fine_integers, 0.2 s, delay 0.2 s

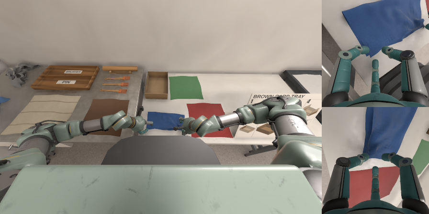R 375 -152 842, 41 12 -90, 87 -34 35, 35, tips 0 -26 147, 22 13 146, -22 12 147. L 371 83 843, 25 -46 -85, 2 -88 48, 35, tips 0 26 147, 22 -13 147, -22 -13 147. Base. Head 0 57. Camera 95 0 1493, 54 0 -84, 0 -100 0
37469,-15154,84238,23755,17170,6241,3466,0,-2584,14675,2176,1282,14649,-2162,1235,14651,37134,8334,84329,26281,1140,3334,3490,0,2589,14684,2178,-1251,14654,-2193,-1271,14651,0,0,0,-15,9939

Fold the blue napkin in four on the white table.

36720,-15658,88534,23776,18582,4895,5003,0,-3310,14673,2811,1648,14649,-2899,1700,14651,36403,8587,88508,26600,937,2489,4981,0,3329,14683,2814,-1618,14655,-2844,-1640,14652,-7,-3,1,-22,9936
